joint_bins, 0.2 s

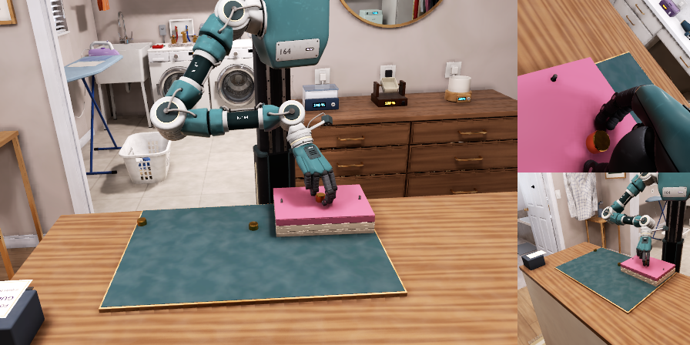R joints 29 41 -71 124 6 -74 66, 398 -31 960, 1 2 -100, 98 21 1, 46, tips 15 16 124, 24 77 125, 6 77 125, -10 41 60, -22 40 54. Torso joints 883. Base. Camera 1405 -462 1495, -89 24 -39, 27 96 -4

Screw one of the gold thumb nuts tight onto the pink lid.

128 128 128 128 128 128 128 131 128 128 128 128 128 128 128 128 128 128 128 129 127 128 129 128 128 128 128
